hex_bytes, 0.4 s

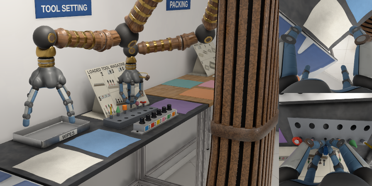R -49 553 2046, 0 100 0, -98 0 -18, 9, tips 0 -14 178, 14 0 179, 0 14 179, -14 1 179. L -333 417 1358, 0 100 0, 55 0 84, 195, tips 0 110 179, 110 0 179, 0 -110 179, -110 0 179. Base. Camera 648, 0 24 97, 100 0 0

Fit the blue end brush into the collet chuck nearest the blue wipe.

8437E0677800800800FFF800800800800800800800800800800800800800800800800800800000800800800800800800800800800800800800800800800
